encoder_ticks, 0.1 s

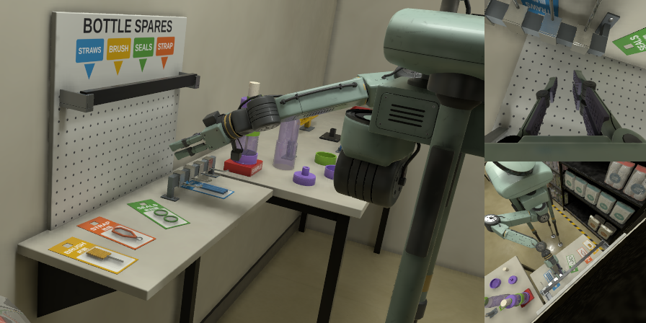R joints 95 112 -93 136 43 -37 60, 732 -148 130, 85 1 -53, -17 95 -26, 28. Torso joints 611. Base. Camera 43 972 508, 40 -87 -29, -88 -45 13
3131,3324,986,3599,2532,1630,2725,28,611,0,0,2048

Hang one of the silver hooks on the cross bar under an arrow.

3149,3298,1028,3591,2800,1571,2621,28,612,0,0,2048
